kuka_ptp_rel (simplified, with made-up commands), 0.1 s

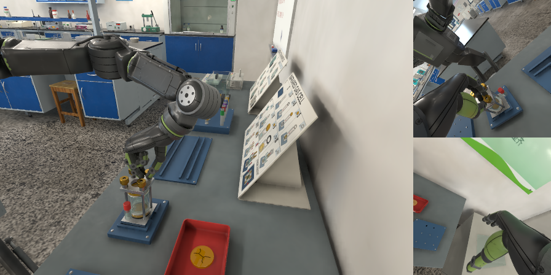R joints 117 37 -76 94 82 -98 56, 501 -149 424, 0 0 -100, 100 0 0, 96, tips 15 -12 123, 21 106 124, 4 106 125, -13 107 122, -28 104 102. L joints 91 36 -101 56 125 -115 -146, 475 281 133, -6 -13 -99, 97 23 -9, 3, tips 11 -40 122, 23 -60 125, 6 -56 124, -10 -43 56, -22 -42 51. Torso joints 448. Base. Camera 787 -55 467, -38 79 -48, 90 44 1

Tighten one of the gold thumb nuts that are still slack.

L: PTP_REL {A1 0.01, A2 -0.07, A3 0.00, A4 0.13, A5 -0.28, A6 -0.14, A7 -0.43}
L: GRIP(8.4)
L: SET_thumb({thumb_x 0.2, thumb_y 4.5, thumb_z 1.3})
L: SET_index({index_x 0.2, index_y -4.9, index_z 1.1})
L: SET_middle({middle_x 0.0, middle_y -1.0, middle_z 0.0})
